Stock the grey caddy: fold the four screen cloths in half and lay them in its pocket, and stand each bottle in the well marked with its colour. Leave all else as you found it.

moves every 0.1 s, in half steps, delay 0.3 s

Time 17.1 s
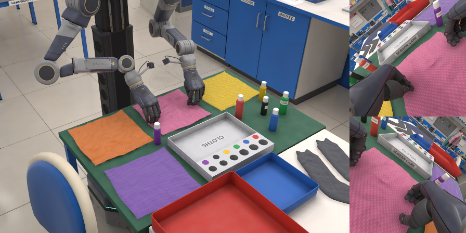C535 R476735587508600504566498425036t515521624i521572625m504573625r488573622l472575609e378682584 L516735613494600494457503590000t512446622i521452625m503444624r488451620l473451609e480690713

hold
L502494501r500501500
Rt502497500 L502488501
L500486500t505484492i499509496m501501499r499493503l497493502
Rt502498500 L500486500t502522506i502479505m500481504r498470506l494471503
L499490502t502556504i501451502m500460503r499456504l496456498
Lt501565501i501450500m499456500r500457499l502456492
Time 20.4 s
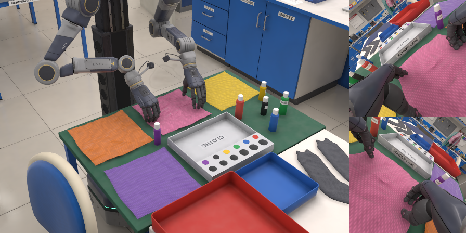C535 R476735587508600504566498425008t516540622i521561624m504564625r488561622l472563609e378682584 L516732613494600494457503590096t515512623i521398625m504394625r488393622l473399604e481690712

R499500502t499492504i500501501m500502501r500497500l500497500
Rt499485505i500503501m500502502r500501500l500501500
hold
hold
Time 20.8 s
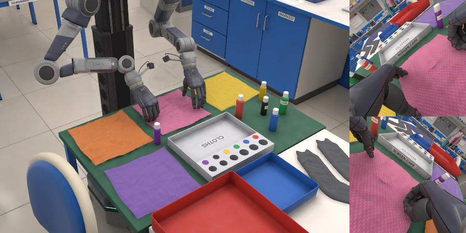C535 R476735587508600504566498425003t515541622i521559625m504559624r488561622l472562609e378682584 L516732613494600494457503590096t515512623i521398625m504394625r488393622l473399604e481690712

Rt500496501m500502502
Rt500496501m500503502
Rt500496501
Rt500496501
Rm499504501
hold
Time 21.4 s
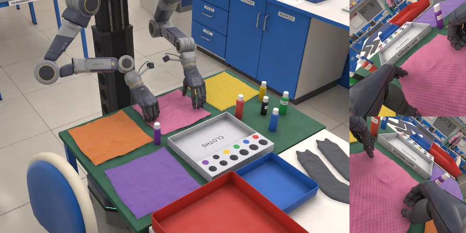C535 R476735587508600504566498425012t515533624i521561625m504560625r488562622l472564609e378682584 L516732613494600494457503590096t515512623i521398625m504394625r488393622l473399604e481690712

Rm499505501
Rm500504502
hold
hold
Rt499497500
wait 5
Rt500500501
hold
Rt500501500m501503501
hold
R502504501
Rt500501500
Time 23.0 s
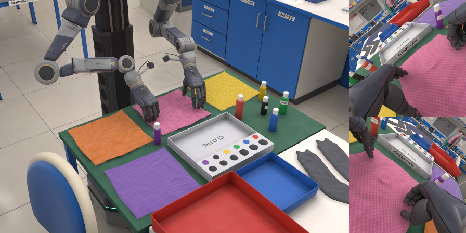C535 R476735587508600504566498425015t515531625i521561625m505562625r488562622l472564609e378682584 L516732613494600494457503590096t515512623i521398625m504394625r488393622l473399604e481690712

Rm500502501
R502496501499500502500 L502500501501500498500
R502486501496500505500t500501500i500501501m499503501r500501500l500501500 L503500500504500495500
R502484501496500505500t500491500i500509501m499510500r500509500l501509500 L501500498504500495500
R499490502t500482500i500517500m500516499r500516500l499516500
Rt500476500i500521500m500521499r500522500l500523500
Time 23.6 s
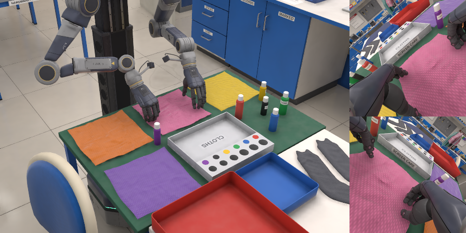C535 R476734587506600503566498425015t515533625i521561625m504563626r488562622l472564609e379683584 L516732613495600495458502590096t515512623i521398625m504394625r488393622l473399604e481691712

Rt500474499i500526499m500524499r500526500l499524497
Rt500474499i500523500m500525500r500527500l500521494
Rt500479498i500521498m500520500l501515493
Rr500510499l501508496
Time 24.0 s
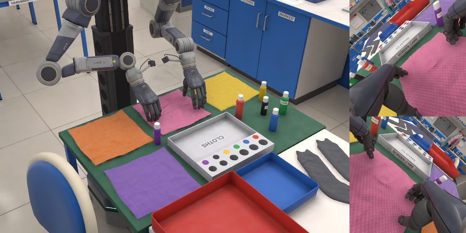C535 R476732587505600502566498425062t515508625i521585626m504587626r488586622l471589609e379683584 L516732613496600496457502590096t515512623i521398625m504394625r488393622l473399604e481691712

Rr500505499l500505497
hold
hold
hold
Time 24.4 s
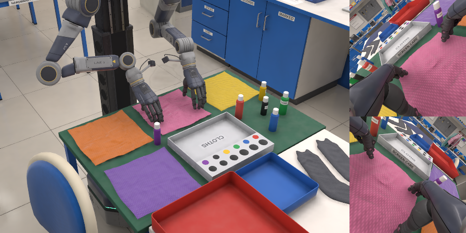C535 R476732587505600502566498425096t515488623i521606624m504606626r487607621l472603603e379683584 L516732613496600496457502590096t515512623i521398625m504394625r488393622l473399604e481691712

hold
R499504502 L500502503
R499508502 L499508502
R499512502 L499512502
R499512502 L499512502
R500510503 L499510502
R500506503 L499508502
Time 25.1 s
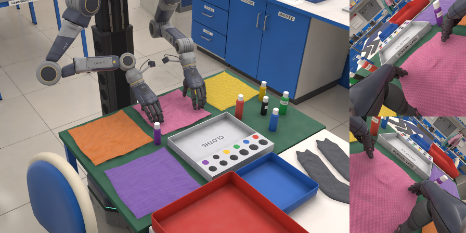C535 R476734587505600502566498425096t515488623i521606624m504606626r487607621l472603603e379683584 L516734613496600496457502590096t515512623i521398625m504394625r488393622l473399604e481691712

R499504502
Rt501500500
hold
Rm501500500 Lt501500500
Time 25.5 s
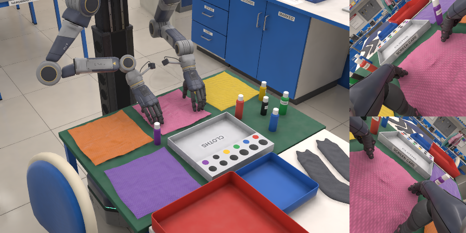C535 R476735587505600502566498425096t514488623i521606624m503606625r487607621l472603603e379683584 L516735613496600496457502590096t515512623i521398625m504394625r488393622l473399604e481690712

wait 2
Rt501505501i500496501m501495500r500496500l500499501 Lt501495502i500499500m500501501r500505500l499500500
Rt501505502 Li499500500m500504500r500504500l499499500
Rt501506502i500495501m500494500r500495500l500498501 Lt500494502i500502500m500506500r500504500l499500500
Rt500511503i500495502m500498501r500494500l500496502 Lt500489503m500502501r499502500
Rt500518503i500492502m500497501 Lt501475504i500509502m500505501r499503500l500501501
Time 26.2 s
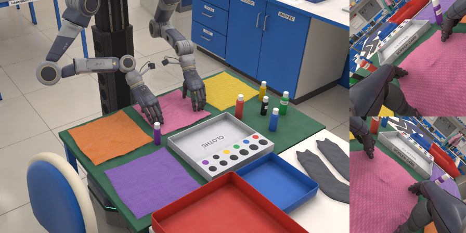C535 R476735587505600502566498425096t515488623i521604625m504606625r487604621l472602604e379683584 L516735613496600496457502590096t515512623i521397625m504394625r488396622l473400605e481691712

Rt501523503i500490502m500495501 Lt501460503i499516503m500510501r500503500
Rt501524503i500491501m500494501 Ll500502501
R502504497t501519502 Lt501471500i500508501r500502500l500502501
R504506495t501523500i500494500m500495500r500499500l500499501 Lt502477498i500504500m500503500r500503500l500501501
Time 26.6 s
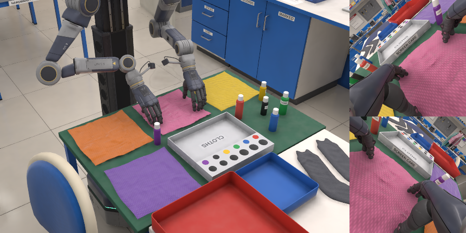C535 R476735587505600502566498425091t514494625i521596627m504604625r488598621l472598606e379683584 L516735613496600496457502590090t515506625i521404627m504397625r487400622l472400605e481691712

Rt501520500 Lt502483498i500501499m500501500r500503500
Rt502530498i500491500m500494500r500498500 Lt502479497i500503499m500503500r500503500l500501501
Rt502527497i500492499m500494500r500497500l500498501 Lt502484498m500503500r500504500l500503501
Rt502529495i500492499m500494500r500496500 Lt501485498i500502499m500504500r500505500l500504502
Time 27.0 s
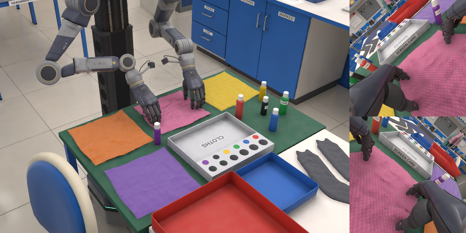C535 R475735588505600503566499425072t514505626i521587627m504598626r488597621l472597606e379683584 L515735614496600497457501590063t514489627i520416628m504406626r488403622l472403606e481691712

Rt502522495i500495498m500494499r500495500l500497501 Lt501491498i500500498m500504499r500507500l500505502
Rt502520494i500486497m500483499r500488500l500489502 Lt501494499i500498499m500502500r500505500l500502501
Rt500504498i500490498r500481500l500482502 Lt501501500i501494500m500499500r500501500l500499500
Rt499496501i500495499r500482500l500483501 Lt500509500i501491500m500497500r500497500l500497499
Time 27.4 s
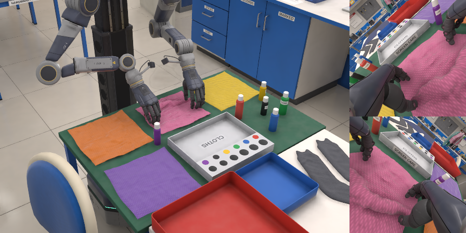C535 R475735588505600503566499425042t516527624i521577626m504591625r488593621l472594607e379683584 L516735614496600497457501590057t515486626i520419627m504409626r488408622l472408608e481691712

Rt499492502r500487500l500489500 Lt500510499i501492499r500496500l500496499
Rt499492503i500502501l500494500 Lt500510499i500495499m500498500
Rt500494502i500502501 Lt500510499
Rt500495501 Li500501500m500501500r500501500l500501500
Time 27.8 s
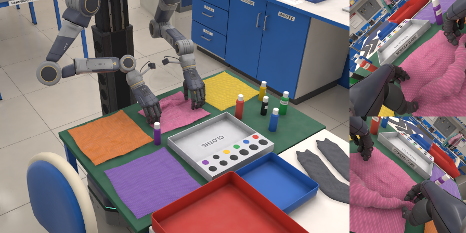C535 R476735587506600501566497425024t516535622i521567624m504581625r488574622l472575610e379683584 L516735613496600496457502590066t515491625i521411626m504409625r488409622l472408608e481691711

Rt500492501i500503500m500498500r500502500l500502500 Lt500509499
Rt499484502i500511501m500505501r500510501l500507501 Lt500509499l500499500
Rt499476501i500518500m500510500r500514501l500516500 Lt500510499m500501500
Rt499475501i500517500m500512500r500514500l501516499 L498508506
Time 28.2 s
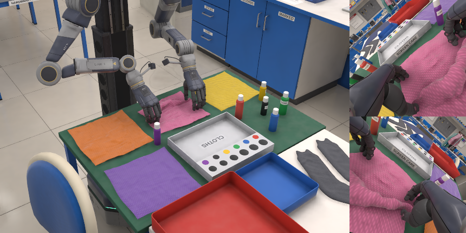C535 R476735586506600502566497425028t516530623i521570625m504578625r488570622l472571610e379683584 L516735612496600496457502590070t515494625i521409625m504408625r488408622l473410609e481691711

Rt500474500m500511500r500512499 Lt500509499
Rt500476500m500504500r500508499l500505498 Lt500509499
Rt500477499l500503499
Rt500479498 Lt500509499
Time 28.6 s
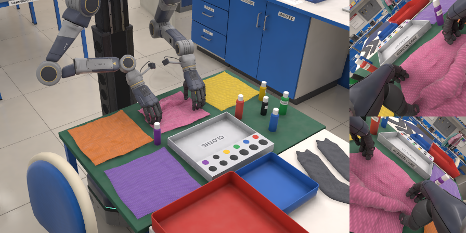C535 R476735586506600502566498425056t515517624i521588626m504589625r488585622l473589609e379683584 L517735612496600496457502590071t515496624i521409625m504409625r488409622l473409608e481691711

Rt500482497
hold
Rt500509501i500497500m500497500r500495500l500495501
Rt500528502i500490500m500493500
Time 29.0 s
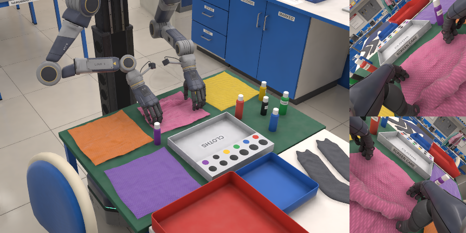C535 R476735586505600502566498425077t515499624i521590625m504591625r488591621l473592608e379683584 L517735612496600496457502590073t515497624i521409625m504410625r488409622l473409608e481691711

Rt501540500i500484500m500489500 Lt500499500i500502500m500501500r500506500l500504501
Rt502542497i500484499m500488500r500498500 Lt500490501i500505500m500503500
Rt503535495i500488498m500490499r500494500l500495500 Lt501478499i499511500m500507499r500505500
Rt502521495m500493499r500493500l500493500 Lt502466496i499517499m500511499r500503500l499500499
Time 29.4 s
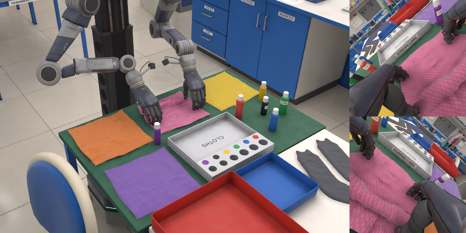C535 R476735587505600502566498425071t514500624i521583626m504590625r488586621l473587609e379683584 L516735612496600496457502590073t515498624i521409625m504410625r488409622l473409608e481691711

Rt500499500i500502500m500499500r500497500l500497500 Lt502465495i500516499m500511499r500504500l499501499
Rt499480504i500512502m500504501r500503500l500502500 Lt502473496m500509500r500508500l499505499
Rt498473504i500516502m500508502r500507500l500508500 Lt501489498i500507499m500510500r500514500l499510498
Rt499474502i500514500m500509501l500506500 Lt499502501m500509501r500514500l499512498
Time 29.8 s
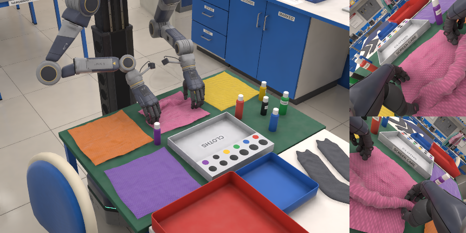C535 R476735587505600502566498425022t517536620i521569624m504579624r488580621l473581609e379683584 L516735614496600497457501590047t515484624i520424625m504418624r488415622l474417611e481691712

Rt499475501m500507501 Lt499506502i500502500r500510500
Rt499476500i500502500m500505500 Lt499507502r500506500l500505500
Rt499477499m500501500 Lm500506500r500504500l500503500
Rt499479498m500499499 Lt499505501l500503500
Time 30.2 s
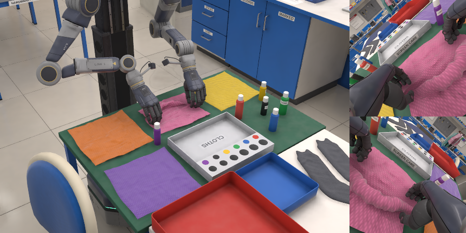C535 R476735586505600502566498425054t516518624i521587625m504587625r488587621l473589609e379683584 L517735612497600495458503590021t516466622i521433624m504426625r488432622l472430609e481691712

Rt499482498m500498500 Lt500504501i500499501r500502500
Rt500503500i500498500m500499500r500496500l500496500 Lt500503501
Rt501520500i500493500m500497500 Lt500503500
Rt502536497i500486499m500493499 Lr500501500l500501500
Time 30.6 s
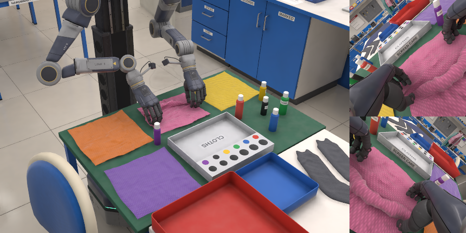C535 R476735586505600502566498425069t515503624i521586626m504587625r488587621l473589609e379683584 L517735612497600495458504590027t515471623i521433624m504426626r488435622l472434609e481691712

Rt503542493i500484498m500490499
Rt502533494m500491499r500495500l500496500 Lt500502501
Rt501513498i500493499m500490500r500489500l500489500
Rt499497502r500487500l500488500
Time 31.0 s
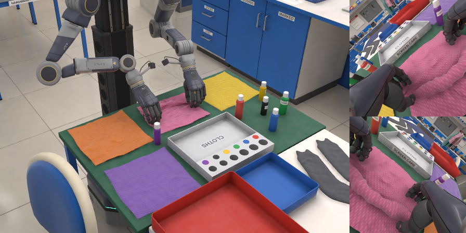C535 R476735587505600503566499425049t515516624i521576625m504583624r488583621l473585609e379683584 L516735613497600495458504590029t515474623i521432625m504427626r488437622l472435609e481691712

Rt499492504i500499501m500493501r500490500l500490500
Rt499492503m500493500r500493500l500494500
Rt499493502i500502501m500494500l500496500
Ri500501500m500494500r500497500l500497500
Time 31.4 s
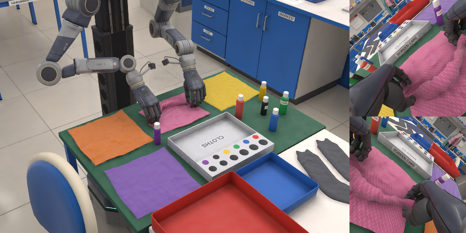C535 R476735587505600502566498425019t517537621i521566624m504577625r488571622l472573609e379683584 L516735612497600495458503590029t515474624i521432625m504429626r488437622l472435609e481691712

Rt500496501
R496502505t500495501i500501500m500496500r500500501l501500500 L498504506t500502500i500499500m500502499r500499500l500499500
R498494503505500504500t499489501i500508501m500502500r500508501l500505501 L499496504503500502500t500508501i500492501m500496500r500491501l500492501
R500488500t499480501i500516501m500510500r500518500l500518501 L502490501505500504500t500517500i500484500m500486500r500479500l500483501
R506486492t500479501i500518501m500515500r500517500l499521499 L505486494t500519500i500482500m500483500l499479500
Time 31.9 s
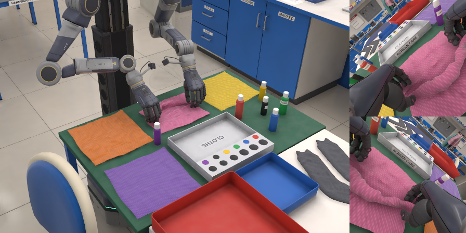C535 R476735586506600501566497425026t516530623i521568625m504575626r488566622l472567609e379683584 L516735613497600495458503590029t515474624i521432625m504429626r488437622l472435609e481691712

R511488485t500485500i500513500r500512499l501514498 L505488489m500487500l501486499
R512494484r500508499l501506498 L504494491i500494500r500491499
R508500489 L505500494l501496499
R504500495
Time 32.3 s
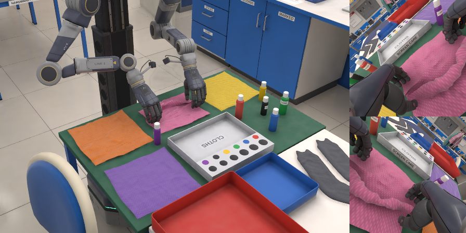C535 R477733585504600503566500425061t515509625i521585626m504586626r488583622l472587610e380684584 L517733612495600498458500591061t515491624i521415626m504415626r488417622l471415610e482692709

Lr500499500
hold
hold
R497500510498500499500t500508500i500495500m500493500r500493500l499496500 L494500505497500498500t500492500i500505499m500507499r500507500l500505500
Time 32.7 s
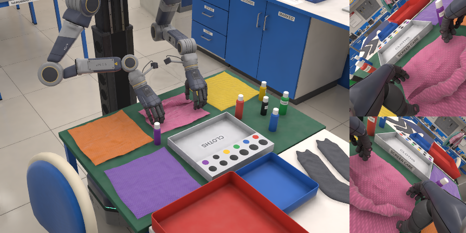C535 R478733583504600504566500425069t515505624i521589626m504589625r488589621l473589609e381684584 L518733610495600498458500591068t515495624i521412626m504412626r488411621l472410609e483693708

R499500519495500496500t500513500i500490500m500488500r500488500l499490500 L490498510495500496500t500487500i500510499m500512499r500512500l500511500
R499498514t500513500i500489500m500488500r500488500 L490498510t500487500i500511500m500512500r500512500
Rt500511500i500489500m500488500r500488500 L496500505498500499500t500499500i500501500m500500501r500506500l500504498
R499504502t500508500i500489500m500494500r500495500l500493499 L500504500t500492499i500505500m500501500r500505500l500503499
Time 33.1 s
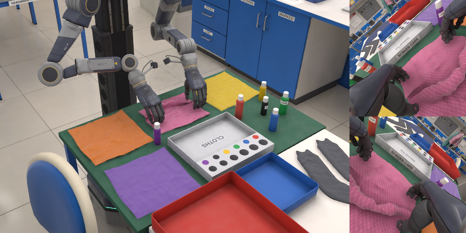C535 R478733585505600502566498425057t515512624i521584626m504583626r488582621l473583611e381684585 L517733611496600496457502590056t515488624i521417625m504418625r488417622l473417611e482692710

R499510502t500502500i500494500m500494500r500495500l500496500 L500510500t500499500m500504500
R499512502t500502500i500496500l500496500 L499510502t500497500r500503500l500503500
R499508502t500503499i500497499m500498499r500493500l500493500 L500508503t500499500i500504500m500505500r500502500
R499504502t501511498i500493499m500497499r500493500l500492500 L500504503t501487498i500506499m500502499
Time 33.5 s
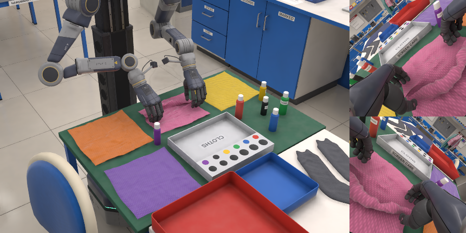C535 R478734585506600501566497425034t515523624i521571626m504572626r488572621l472574609e381684585 L516734612497600495457503590042t515480624i521424625m504423625r488425622l473423609e482691711

Rt500501500i500498500m500499500r500497500l500497500 Lt500498500i500502500m500501500
Rt500505499i500496499m500497500r500497500l500497500 Lt500494500i500502500m500503500r500505500l500506500
Rt500496501i500504500m500501500r500505500l500505500 Lt499505501i500498501m500500501r499500500l500501500
Lr500499500l500499500
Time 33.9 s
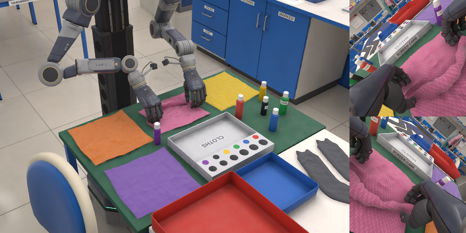C535 R478735585506600501566497425023t515529623i521566625m504568625r488565621l472567609e381684585 L517735612497600495457503590030t516474623i521429625m504428625r488427622l473425609e481691711

Rt500493501i500507501m500505500r500508500l500508500 L499500502t499508500i500496500m500496500r500494500l500494500
Rt500493501 Lt499508501
Rt500493500 Lt500508501
Lt500506500
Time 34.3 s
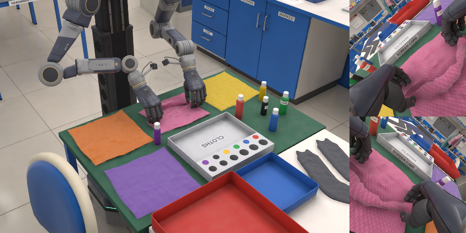C535 R478735585506600501566497425029t515526624i521570625m504570625r488570621l472572610e381684585 L517735612497600495457503590036t515478624i521427625m504427626r487427622l472425609e481691711

Rt499492500i500504500m500504500r500503500l500504500 Lt500509500i500496500m500496500r500497500l500497500
Rt499492500r500503500
Lt500507500
Ll500499500
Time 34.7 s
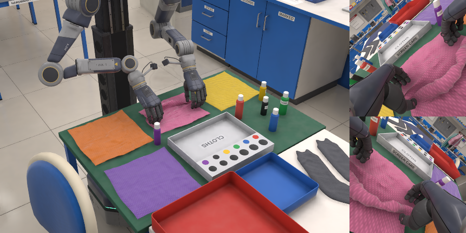C535 R478735585506600502566497425038t515520624i521573626m504573625r488574622l472576610e381684585 L517735612497600495457503590045t515484624i521424625m504424625r487423622l472422609e482691711

Rt500494500i500504500m500504500r500504500l501503500 Lt500507500i500497500m500497500r500496500l500496500
Rt500494500
hold
hold
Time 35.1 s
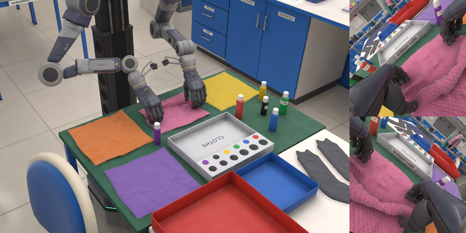C535 R478735585506600502566497425048t514514624i521577626m504577625r487577622l472580610e381684585 L517735612497600495457503590053t515488624i521421625m504421625r487420622l472418609e482691711

Rt501495500i500503500m500503500r500504500l500504500 Lt501507499i500496500m500497500r500497500l500498500
hold
Lm500497500l500498500
Rt501498501
Rt500495501i500504500m500504501r500503500l500503500 Lt500505500i500497500m500496500r500497500l500496500
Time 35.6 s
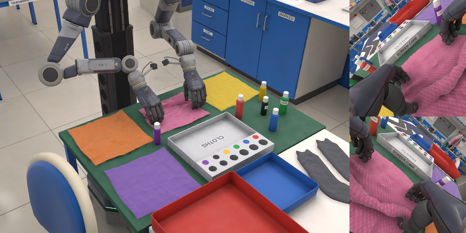C535 R478735585506600502566497425057t515509624i521581626m504581625r487582622l473584610e381684585 L517735612497600496457503590061t515493624i521417625m504417625r487416622l472415609e482691711

Rt500495500m500504500 Lt500504501
Rr500503500 Lr500497500
Lt500501501
Rt500495500i500504500m500504500r500504500l500503499 Lt500504500i500497500m500497500r500496500l500497499
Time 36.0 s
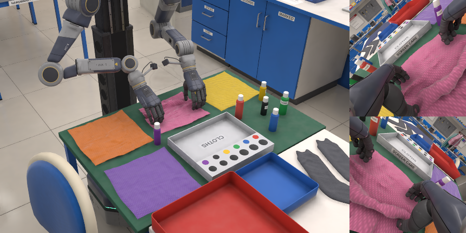C535 R478735585506600502566497425062t515507625i521584626m504584626r487585622l472588609e381684585 L517735612497600495457503590069t515497624i521414625m504414625r487414622l472411609e481691711

Rt500495500
Rt500492499i500506500m500506500r500506500l500505498 Lt500507499i500494500m500494500r500495500l500495498
L499502502
Rl500503499 Lt500505499
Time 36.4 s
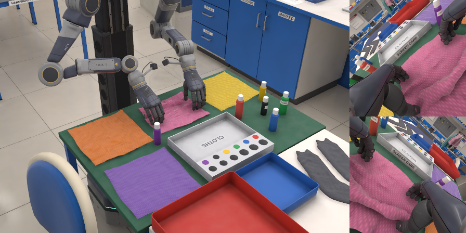C535 R478735585506600502566497425070t515503625i521588626m504588625r487588622l473590609e381684585 L517735612497600495457503590072t515498625i521411625m504411625r487410622l472408608e482691711

Rt500499500
Rt500500501i500504500m500504500r500504500l499505498 Lt500506499i500497500m500497500r500496500l500497499
Rt500501501
Lt500505500m500496500
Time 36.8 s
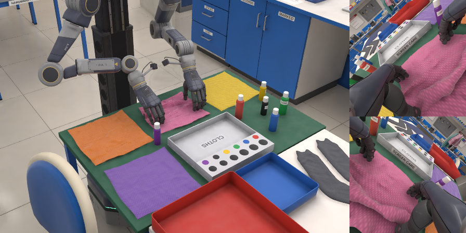C535 R478735585506600502566497425081t515496624i521592626m504593625r487593622l473593608e381684585 L516735612497600495457503590081t515503624i521406625m504406625r487406622l472405607e482691711

hold
Rt500497500i500503500m500503500r500503500l500503499 Lt500504500i500497500m500494500r500497500l500497499
R500502500t500496500 Lm500497500
Rt500496500
